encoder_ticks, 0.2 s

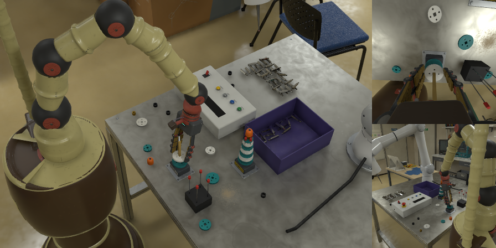R joints 12 12 38 100 -10 42 -21, 445 -123 101, -23 -7 -97, 29 -96 0, 55. Torso joints 250. Base. Camera 39 -1154 1498, 25 62 -74, 92 -39 -1
2189,2189,2476,3191,1933,2527,1808,55,250,0,0,2048

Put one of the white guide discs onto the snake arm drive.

2190,2201,2483,3185,1930,2512,1810,68,250,0,0,2048
